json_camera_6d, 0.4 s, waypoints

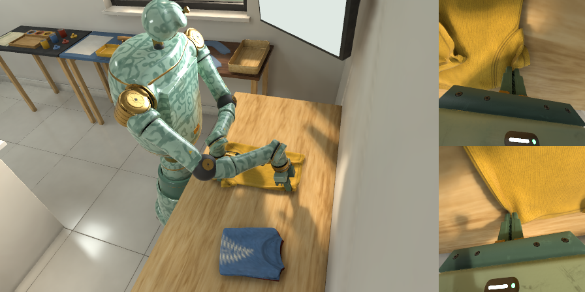R 290 174 1192, 37 74 56, 34 -67 66, 2. L 2 140 1249, 6 75 66, -35 64 -69, 3. Base. Camera 1015, -9 -70 -71
{"right": {"position": [0.290, 0.174, 1.192], "rotation": [-0.866, 0.055, 0.497, 0.338, -0.668, 0.663], "gripper": 0.002}, "left": {"position": [0.002, 0.140, 1.249], "rotation": [0.935, 0.189, -0.300, -0.350, 0.636, -0.688], "gripper": 0.003}, "base": [0.000, 0.000, 0.000]}

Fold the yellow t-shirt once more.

{"right": {"position": [0.293, 0.158, 1.187], "rotation": [-0.867, 0.056, 0.496, 0.338, -0.664, 0.666], "gripper": 0.000}, "left": {"position": [0.005, 0.111, 1.241], "rotation": [0.935, 0.188, -0.300, -0.349, 0.635, -0.689], "gripper": 0.002}, "base": [0.000, 0.000, 0.000]}
